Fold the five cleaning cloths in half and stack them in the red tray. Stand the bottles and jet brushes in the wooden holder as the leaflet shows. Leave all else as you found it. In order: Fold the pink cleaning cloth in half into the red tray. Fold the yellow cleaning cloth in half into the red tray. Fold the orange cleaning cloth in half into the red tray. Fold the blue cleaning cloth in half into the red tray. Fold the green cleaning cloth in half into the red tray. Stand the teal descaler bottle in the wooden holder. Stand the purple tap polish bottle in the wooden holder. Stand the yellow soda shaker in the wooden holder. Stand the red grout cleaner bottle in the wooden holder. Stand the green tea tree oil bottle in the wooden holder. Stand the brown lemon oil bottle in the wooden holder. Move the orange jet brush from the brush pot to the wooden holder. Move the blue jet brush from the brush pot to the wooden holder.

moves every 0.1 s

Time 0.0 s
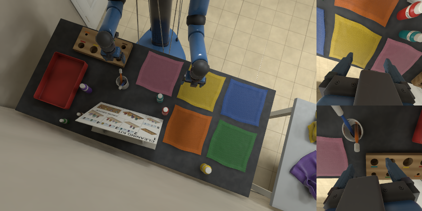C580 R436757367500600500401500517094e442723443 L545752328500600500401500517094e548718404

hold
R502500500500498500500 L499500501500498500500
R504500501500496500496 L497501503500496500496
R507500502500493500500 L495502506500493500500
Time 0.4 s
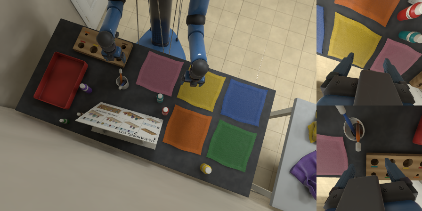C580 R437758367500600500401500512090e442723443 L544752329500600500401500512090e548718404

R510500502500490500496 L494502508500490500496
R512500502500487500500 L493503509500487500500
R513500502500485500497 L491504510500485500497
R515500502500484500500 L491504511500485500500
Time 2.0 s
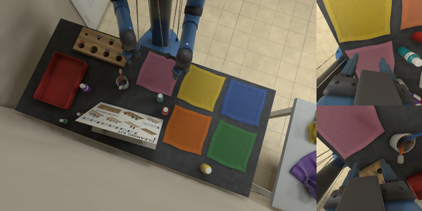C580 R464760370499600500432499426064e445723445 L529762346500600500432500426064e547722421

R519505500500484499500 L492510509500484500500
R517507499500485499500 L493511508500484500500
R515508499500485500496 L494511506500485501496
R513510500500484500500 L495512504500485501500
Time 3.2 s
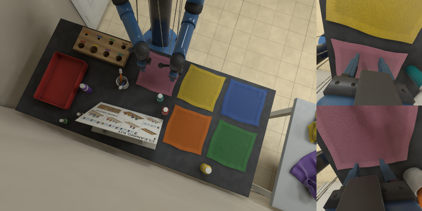C580 R477787369500600500466500406057e447723443 L524787352500600500466500406057e548723428

R500504500 L500504500
hold
L500499500
hold
hold
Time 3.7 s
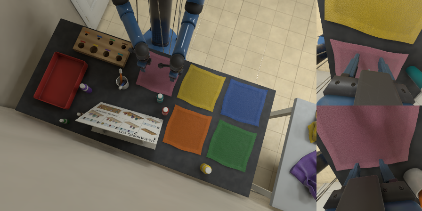C580 R477787369500600500466500406057e447723443 L524787352500600500466500406057e548723428

R500501500 L500501500
R500504500 L501504499
R501507499500500501500 L501507498501501500500
R501509498 L501508497
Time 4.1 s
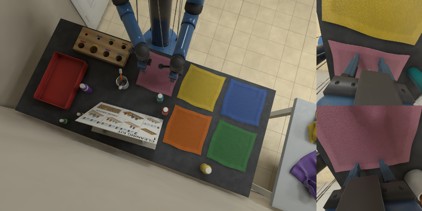C580 R477790368500600500466500406057e447723442 L524790351500600501465501406057e547723427

R501508498 L501508498
R501506499 L501506499
R500503500
R500503500
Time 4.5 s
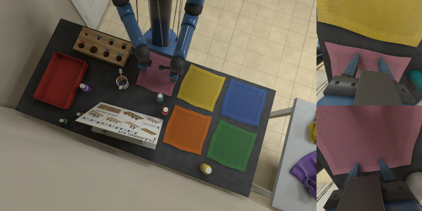C580 R477792368499600500466500406057e448722441 L524792351500600501465501406057e547723426

R500503500
R500502500 L500501500
R500502500 L500503500
R500503500 L500503500
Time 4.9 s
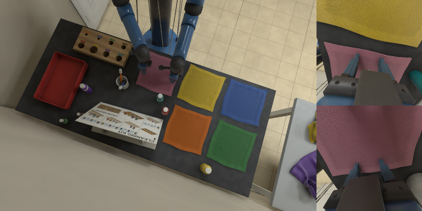C580 R477793368499600500466500406057e448722441 L524793351500600501465501406057e547723426

R500503500
R500503500
L500501500
hold
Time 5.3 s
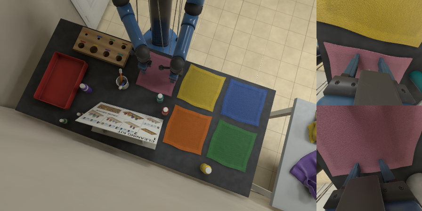C580 R477793368499600500466500406057e448722441 L524793351500600500465501406057e547723426

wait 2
L500501499
hold
L500501499
L500502499
hold
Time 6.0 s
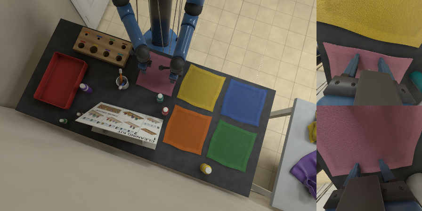C580 R477793368499600500466500406057e448722441 L524793351500600501465501406057e547723426

R500503500500501500495 L500502499500500501495
hold
hold
hold
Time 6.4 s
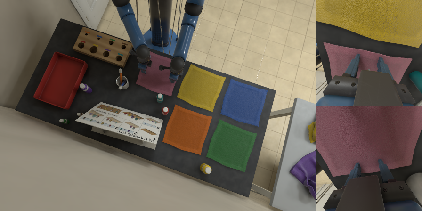C580 R477793368499600500465500406054e448722441 L524793351499600500465500406053e547723426

R500503500500500500492 L500502500500500500493
hold
R499503501500500500493 L500502500500500499493
hold
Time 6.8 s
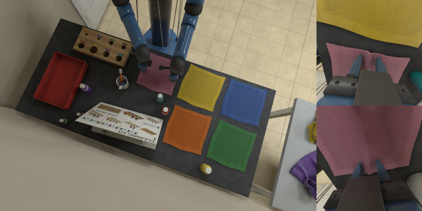C580 R477793368499600499465499406042e448722441 L524793351500600500465500406041e547723426

R499503501501500500493 L500503500501500500493
hold
R499503500500500500492 L500502500500500500493
hold
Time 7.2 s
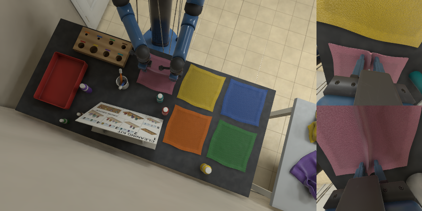C580 R477793368500600500465499406030e448722441 L524793350500600500465500406029e547723426

R500503501500500500493 L500503501500500500493
hold
R499504501501500500493 L500503501501500500493
hold
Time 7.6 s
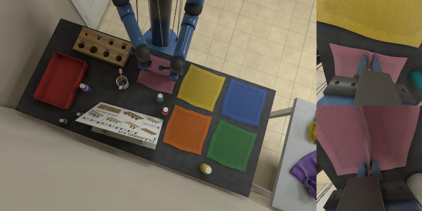C580 R477793368500600500465500406019e448722441 L524793351500600500465500406019e547723426

R499503501500500500492 L500503500500500500492
hold
R499504501501500501495 L501503501501500500495
hold
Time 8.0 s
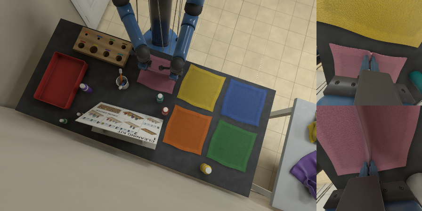C580 R477793368500600500465500406009e448722441 L524793350500600500465500406008e547723426

hold
R499503500500500500500
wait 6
L501502501
hold
L500503501
hold
L501503501500500500500
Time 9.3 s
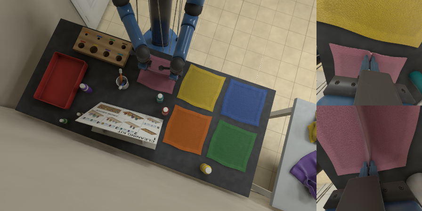C580 R477793368500600500465500406008e448722441 L524793350500600500465500406007e547723426

hold
hold
hold
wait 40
R499499501 L501499501
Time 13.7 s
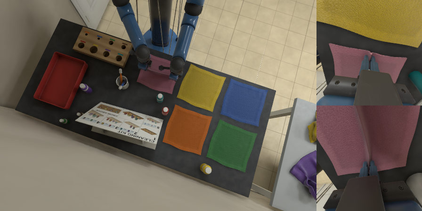C580 R477793368500600500465500406008e448722441 L524793350500600500465500406007e547723426

R499494501 L501493501
R500488500 L500487501
R500482500 L500482501
R500477500499500500500 L500477501499500500500
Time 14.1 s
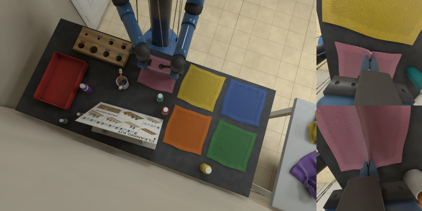C580 R477787368500600500465500406007e447723442 L524787351500600500465500406006e547723427

R500473500 L500474500
R500470500498500501500 L500471499498500501500
R500468499496500502500 L500468498496499501500
R499467498495500502500 L500467499495499501500
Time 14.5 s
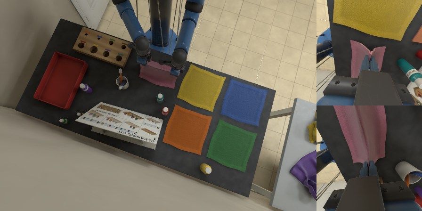C580 R477773367498600495465494406007e447723443 L524773350498600495466495406006e548723429

R499468497494500502500 L499467498494500502500
R499468495492500503500 L499468495492501503500
R499468493491500504500 L498468492491501503500
R499468490491500504500 L498468488491500503500
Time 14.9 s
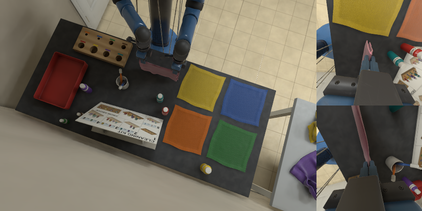C580 R477759365493598482466481408007e447723444 L523758348494598483466482408006e549723431

R498469486490501503500 L498469484490501504500
R498470484490501504500 L497471482489501504500
R498471483490501504500 L497471480490501503500
R499473481490502503500 L498472478491502503500
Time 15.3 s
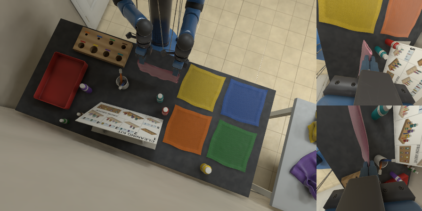C580 R476747359488594469466467412007e449722442 L522747341488595470466468412006e548723429

R499475480491503503500 L498474477491502503500
R499476480493503503500 L497477475493503503500
R500478479495503503500 L497479473494504502500
R501481478496504502500 L498481472495504502500
